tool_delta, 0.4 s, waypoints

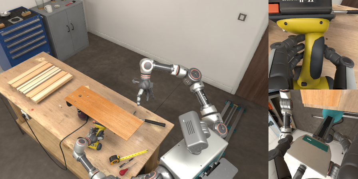R 74 1007 943, -6 86 -50, 52 45 72, 99, tips 0 -59 145, 23 101 130, 0 58 147, -23 98 133. L -249 1415 976, 44 47 76, 87 -3 -49, 37, tips 0 27 144, 23 -25 147, 0 -28 146, -23 -21 147. Base. Camera 1501, 1 69 72, 100 -2 0

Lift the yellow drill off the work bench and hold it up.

R498500500500500499501t500500500i500502499m500501500r500505495 L525490440506529485485t500471488i500518495m500517495r500514495 B500500500
